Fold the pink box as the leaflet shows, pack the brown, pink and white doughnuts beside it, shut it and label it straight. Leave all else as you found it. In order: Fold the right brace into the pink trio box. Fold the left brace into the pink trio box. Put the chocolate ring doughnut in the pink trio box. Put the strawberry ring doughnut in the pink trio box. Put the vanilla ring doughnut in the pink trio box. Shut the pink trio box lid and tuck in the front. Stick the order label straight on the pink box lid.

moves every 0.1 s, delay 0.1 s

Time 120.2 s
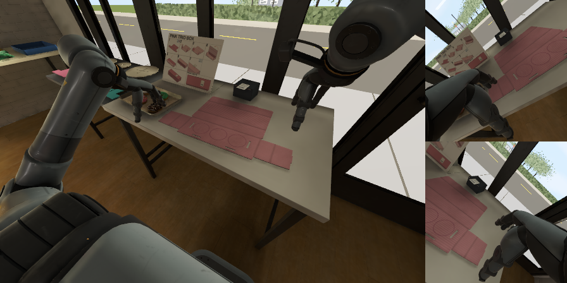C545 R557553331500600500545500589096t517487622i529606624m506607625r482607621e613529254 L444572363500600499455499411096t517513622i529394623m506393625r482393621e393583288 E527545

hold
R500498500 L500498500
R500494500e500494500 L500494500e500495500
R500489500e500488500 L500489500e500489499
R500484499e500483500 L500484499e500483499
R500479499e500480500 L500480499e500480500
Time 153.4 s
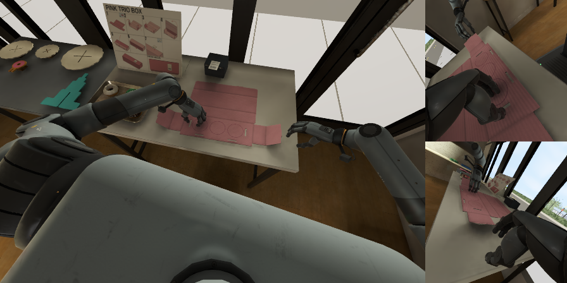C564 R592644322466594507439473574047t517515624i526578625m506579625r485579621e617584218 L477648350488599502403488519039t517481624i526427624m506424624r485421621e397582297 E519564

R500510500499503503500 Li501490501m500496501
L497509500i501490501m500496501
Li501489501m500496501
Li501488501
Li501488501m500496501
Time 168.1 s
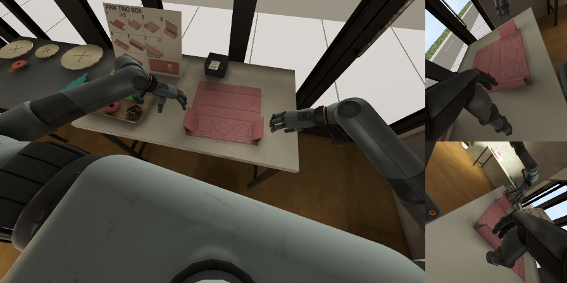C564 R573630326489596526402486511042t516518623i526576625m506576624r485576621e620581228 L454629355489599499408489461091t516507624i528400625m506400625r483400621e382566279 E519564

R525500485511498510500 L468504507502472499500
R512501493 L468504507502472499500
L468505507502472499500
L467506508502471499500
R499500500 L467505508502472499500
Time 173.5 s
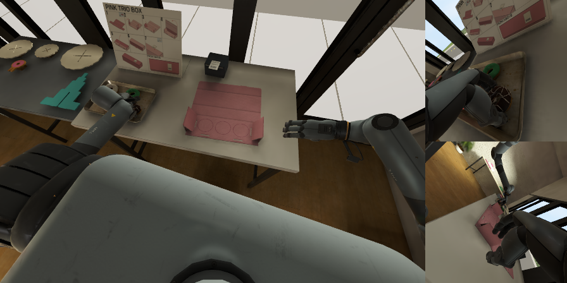C564 R582629320475589539404471505042t516518623i526576625m506576624r485576621e619582216 L401645366500600500539500408054t517489624i527418625m506418625r485424621e392592255 E519564

L501471500r500501500
L501482500i500501500m500501500
R500500500 L500493500
hold
Lr500501500
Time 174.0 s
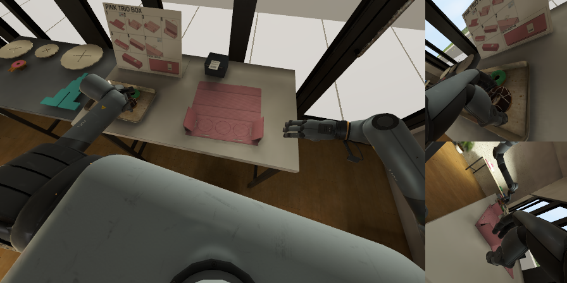C564 R582629320475589539404471505042t516518623i526576625m506576624r485576621e619582216 L401635366500600500539500408053t517489624i527419625m506419625r485424621e389588256 E519564

L503500499
L521497496499502500500
L541495492498504500500
L551494491498504501500
L551494491498504501500e504505511
L551494491498504500500m500501500e504505513
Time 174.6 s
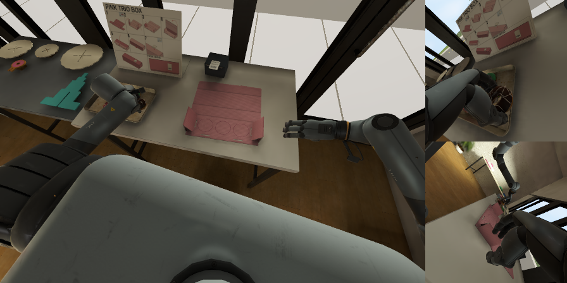C564 R582629320475589539404471505042t516518623i526576625m506576624r485576621e619582216 L416633364499600498536498407053t517489624i527419625m506419625r485425621e390590258 E519564

L550494490498504499500e506506515
L551494490498504499500i500501500e508509518
L550494490498504500500e510510522
L550494491498504500500e513511524
L551494491498504500500e516512526
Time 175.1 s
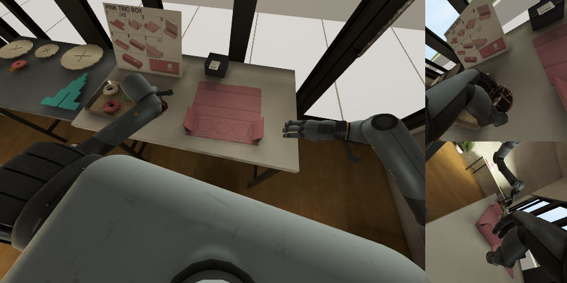C564 R582629320475589539404471505042t516518623i526576625m506576624r485576621e619582216 L443630358499600495529496404053t517489624i527419625m506420625r485425621e394594267 E519564

L551496491499504500500
L551498490500504500500
L551499490501505500500
L551500490502505499500
L550502490503505498500
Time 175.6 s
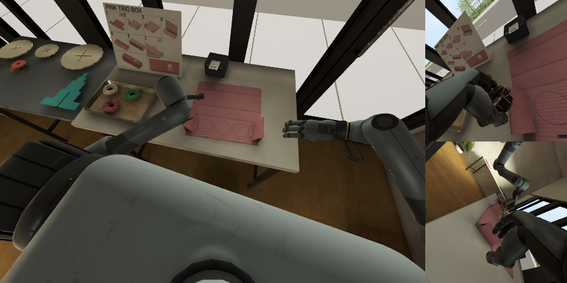C564 R582629320475589539404471505042t516518623i526576625m506576624r485576621e619582216 L471628353497600495521495402053t517489624i527419625m506420625r485425621e405601280 E519564

L550504489503505498500e526511517
L549506490502505499500e529509518
L549507491500504499500e533510517
L551508491500504499500
L551508490500505499500
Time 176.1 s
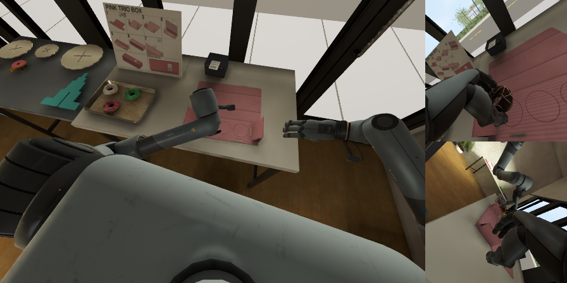C564 R582629320475589539404471505042t516518623i526576625m506576624r485576621e619582216 L498631348499600499512499401053t517489624i527419625m506420625r485425621e421607290 E519564

L551508490500505499500
L550508490500505499500
L548508491501504499500e535501510
L545509491500504499500e533499509
L536514493500504499500
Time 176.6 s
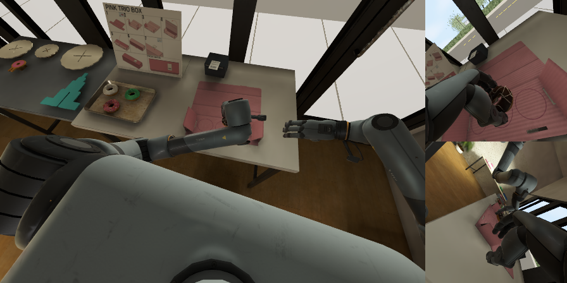C564 R582629320475589539404471505042t516518623i526576625m506576624r485576621e618582216 L525635342499600500504500400053t517489624i527419625m506420625r485425621e441610296 E519564

L526519495
L513524497
L504525499
L499518500t500504500i500496500m500496500r500494501
L499508500t500511500i501488500m500487500r499484501
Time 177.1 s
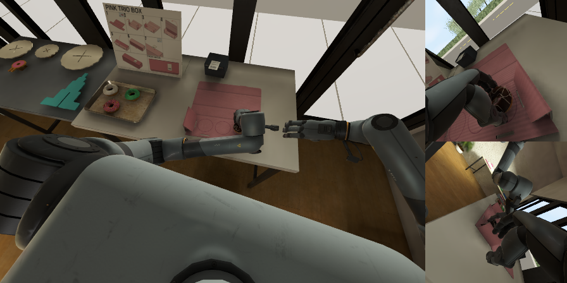C564 R582630320475589539404471505042t516518623i526576625m506576624r485576621e618582216 L537646340500600500501500400053t517489624i527419625m506420625r485425621e449611295 E519564

Lt500516500i502483500m500482500r498478500
Lr498483499
hold
Li500498500
L499496500t500501500i500498500m500498500r500497500
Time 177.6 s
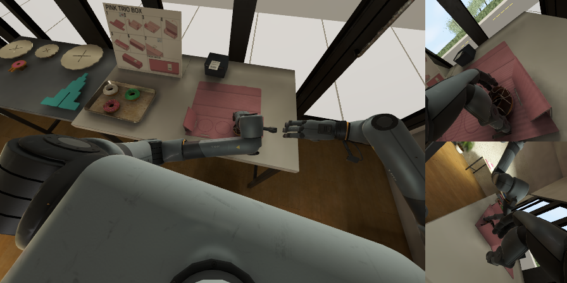C564 R582630320475589539404471505042t516518623i526576625m506576624r485576621e618583216 L537648340500600500501500400087t517505624i528402625m506402625r483402621e449611295 E519564

L498479500t500501500r500498500
L494463501e500496509
L482465503500498500500e491496507
L467476507500496501500
L456487508500495501500
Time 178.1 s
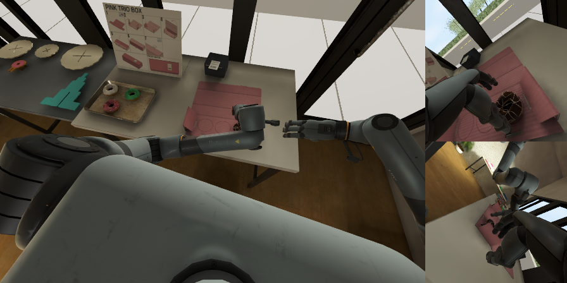C564 R582629320475589539404471505042t516518623i526576625m506576624r485576621e618582216 L533636341501600500502500400090t516507624i528400625m506400625r483400621e447610297 E519564

L450492510500494500500
L447494510500493500500e461497489
L447494510500493501500e461494489
L449495510500494501500e463493487
L448495511500494500500e464492485
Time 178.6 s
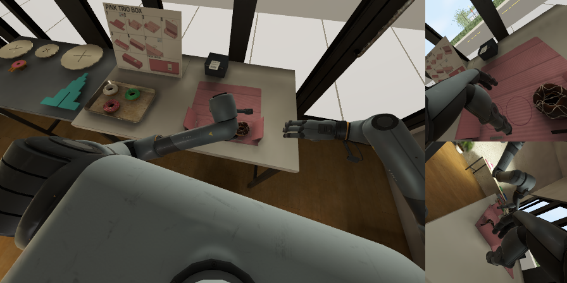C564 R582629320475589539404471505042t516518623i526576625m506576624r485576621e619583216 L507631346500600500513500401090t516507624i528400625m506400625r483400621e428609292 E519564

L448495510500493500500e465491483
L448495510500493501500e468489483
L448496510499493501500
L448498511499493501500
L449500511499494501500
